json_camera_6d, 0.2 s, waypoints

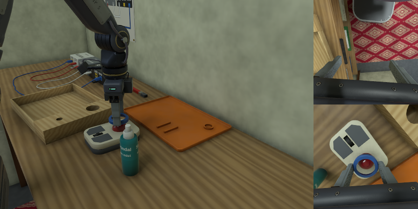R -111 33 755, 1 91 42, 0 -42 91, 57. L -602 -115 631, 1 91 42, -90 19 -39, 110. Base. Camera 419, -1 -91 -42
{"right": {"position": [-0.111, 0.033, 0.755], "rotation": [-1.000, 0.008, 0.008, 0.003, -0.420, 0.907], "gripper": 0.057}, "left": {"position": [-0.602, -0.115, 0.631], "rotation": [0.437, 0.371, -0.819, -0.899, 0.188, -0.395], "gripper": 0.110}, "base": [0.000, 0.000, 0.000]}

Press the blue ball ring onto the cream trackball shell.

{"right": {"position": [-0.109, 0.038, 0.758], "rotation": [-1.000, 0.003, 0.013, 0.010, -0.418, 0.908], "gripper": 0.043}, "left": {"position": [-0.602, -0.115, 0.631], "rotation": [0.437, 0.372, -0.819, -0.899, 0.188, -0.394], "gripper": 0.110}, "base": [0.000, 0.000, 0.001]}
